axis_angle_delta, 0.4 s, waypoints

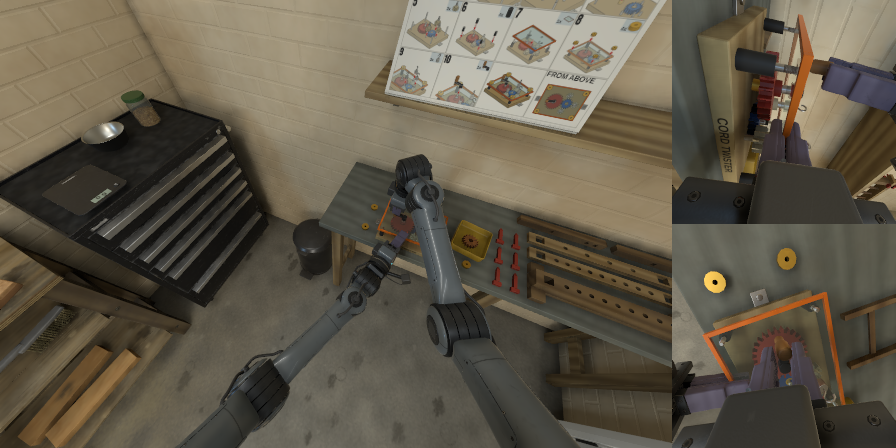R 695 -211 112, 19 -9 -98, 84 -51 21, 18. L 616 -224 63, 76 -65 1, -1 1 100, 6. Base. Head 0 56. Camera 231 0 707, 56 0 -83, 0 -100 0

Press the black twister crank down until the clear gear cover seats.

right position: -0.4 0.3 0.0; rotation: -0.23 0.14 0.96 4.8; gripper: 1.8
left position: 0.0 0.0 0.0; rotation: -0.63 -0.77 0.01 0.5; gripper: 0.0
base: 0.0 0.0 0.0
